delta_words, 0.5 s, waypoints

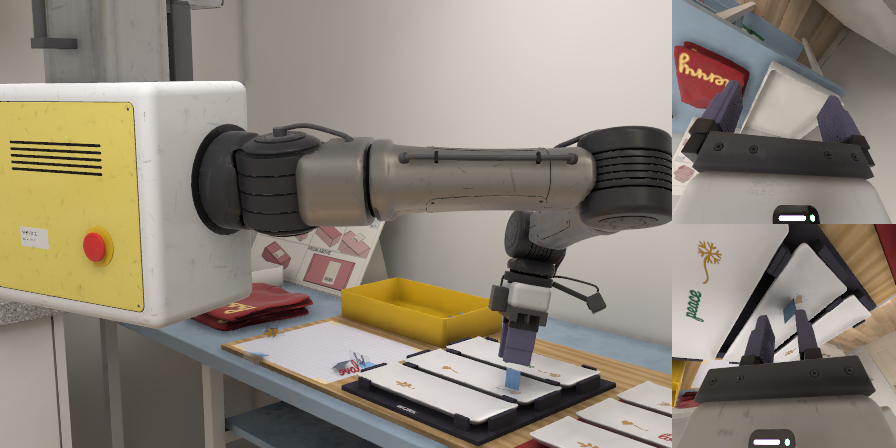R 256 402 1197, -19 97 -15, -2 -16 -99, 29. L -444 240 1647, 0 100 0, -85 0 53, 94. Base. Camera 475, 0 17 99, 100 1 0

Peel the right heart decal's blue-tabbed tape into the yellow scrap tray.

R left 6 down 2 away 3 tipnear 4 cw 43 tipright 9 close 14 L right 0 B500500500
